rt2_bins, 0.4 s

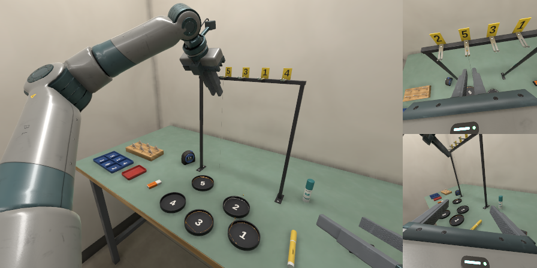R 533 -6 202, 54 83 -17, 76 -56 -32, 128. L 687 433 412, 66 4 -75, 6 -100 0, 16. Head 38 22. Camera 127 59 517, 73 58 -38, 62 -78 0

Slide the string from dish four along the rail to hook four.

0 128 128 128 128 128 128 0 152 127 127 127 128 128 229 128 128
